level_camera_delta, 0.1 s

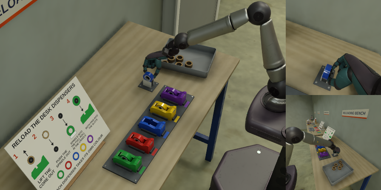R 39 1381 1490, -19 93 -31, -85 0 52, 17, tips 15 24 124, 15 68 126, 6 44 68, -10 41 60, -22 40 54. Base. Camera 1440, 0 72 70, 100 0 0

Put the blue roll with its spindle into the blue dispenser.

R504501505498500501495t501506500i500494500m500500507r500499506l501499505 B500500500
